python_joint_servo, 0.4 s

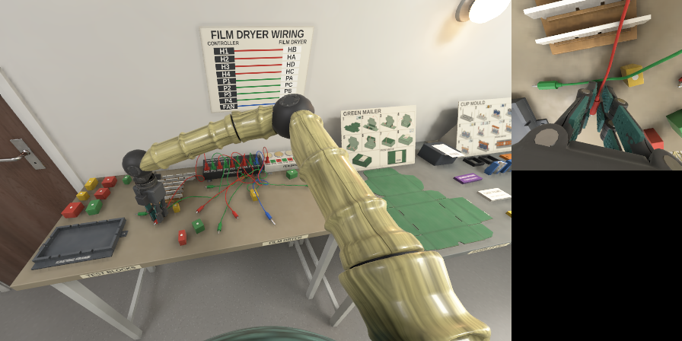R joints 104 8 69 92 106 70 110, 696 186 26, -3 3 -100, -53 -85 -1, 13. Torso joints 597. Base. Head -17 38. Camera 133 -25 608, 75 -23 -61, -29 -96 0
arm.servo_j([1.808, 0.144, 1.206, 1.601, 1.845, 1.221, 1.924])
arm.gripper.move(0.013)
torso.move(0.597)
base.move(0.000, 0.000, 0.000)
head.move(-0.294, 0.662)

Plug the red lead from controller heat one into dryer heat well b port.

arm.servo_j([1.868, 0.194, 1.263, 1.618, 1.893, 1.298, 1.886])
arm.gripper.move(0.000)
torso.move(0.598)
